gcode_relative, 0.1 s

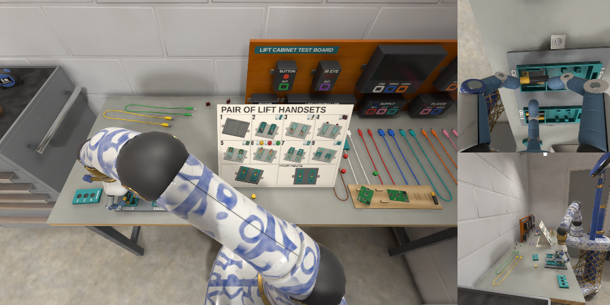R 319 482 36, -1 0 -100, 84 -54 0, 44, tips 0 -32 133, 28 17 134, -22 13 131. Base. Camera 12 151 727, 58 0 -82, 0 -100 0

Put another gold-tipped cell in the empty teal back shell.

G91 G1 X0.0 Y-0.8 Z-0.7 A0.0 B0.0 C0.0 S28.8
